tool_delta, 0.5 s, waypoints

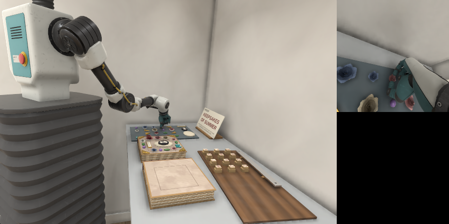R -23 394 1181, 0 100 0, 16 0 99, 9, tips 17 30 106, 18 63 108, 6 44 67, -10 40 59, -21 41 54. Base. Camera 398, 1 23 97, 100 -5 0

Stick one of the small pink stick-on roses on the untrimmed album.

R500500481500500500491t500504498i501493497m500500496r500501497l500501498 B500500500
